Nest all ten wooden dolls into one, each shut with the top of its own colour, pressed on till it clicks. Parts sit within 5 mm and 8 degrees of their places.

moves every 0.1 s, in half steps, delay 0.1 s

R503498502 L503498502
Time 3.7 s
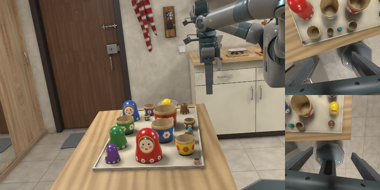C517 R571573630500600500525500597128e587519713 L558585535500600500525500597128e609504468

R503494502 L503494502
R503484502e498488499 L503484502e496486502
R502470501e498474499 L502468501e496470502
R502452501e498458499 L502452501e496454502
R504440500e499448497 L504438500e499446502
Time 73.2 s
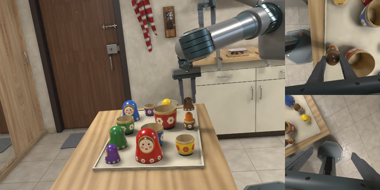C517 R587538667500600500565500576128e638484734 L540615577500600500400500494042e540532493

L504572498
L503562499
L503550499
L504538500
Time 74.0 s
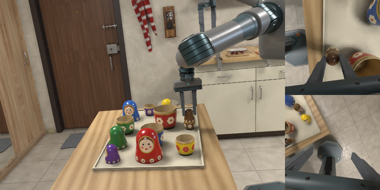C517 R588538667500600500565500576128e637484734 L540628577499600500400499494043e539537495

hold
hold
hold
L502494501
L500466504
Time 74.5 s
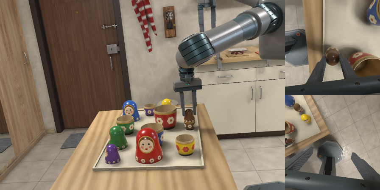C517 R587538667500600500565500576128e637484734 L540628577500600500400499494043e539537495

L496426509
L494388513
L492368519
L488366526
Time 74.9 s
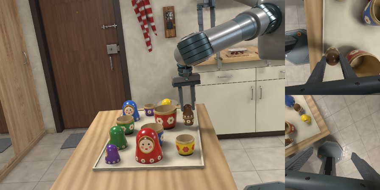C517 R587538667500600500565500576128e638484734 L539616578500600500400500494043e539533495

L476380537e473486530
L464400548
L449432567
L436460585
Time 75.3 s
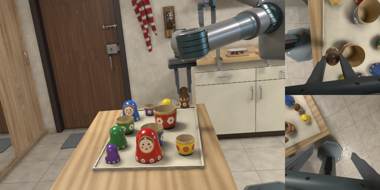C517 R587538667500600500565500576128e638484734 L534597584500600500400500494043e534532501

L429486599
L425500604
L423508605e450530611
L422510606
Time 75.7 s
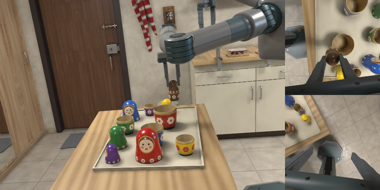C517 R587538667500600500565500576128e638484734 L522595600501600499400501494043e525538518

L420510605
L422512606
L420514605
L420516605
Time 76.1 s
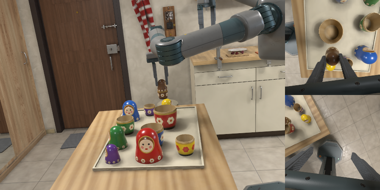C517 R587538667500600500565500576128e638484734 L509597618501600499400501494043e519541537

L426526600
L433538588
L450550566
L467556543
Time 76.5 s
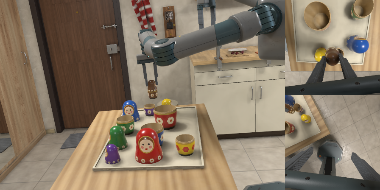C517 R587538667500600500565500576128e637484734 L496602634501600499400501494043e516545553

L483544522
hold
hold
hold
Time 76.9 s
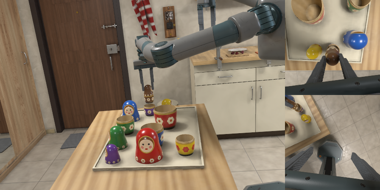C517 R587538667500600500565500576128e637484734 L493609638500600500400500494043e517547556

hold
L502518501
L501538503
L501560503
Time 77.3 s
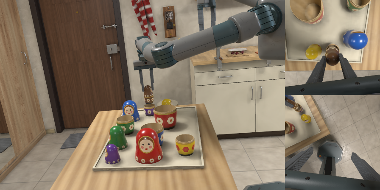C517 R587538667500600500565500576128e637484734 L493611638500600500400500494043e517548557

L501568503
L502568501
L503560499
L504544498
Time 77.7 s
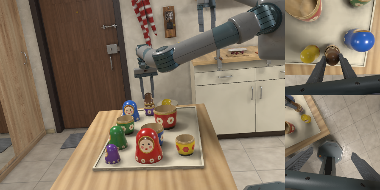C517 R587538667500600500565500576128e637484734 L492623639500600500400500494043e518553557

L503528499
L503514499
hold
hold
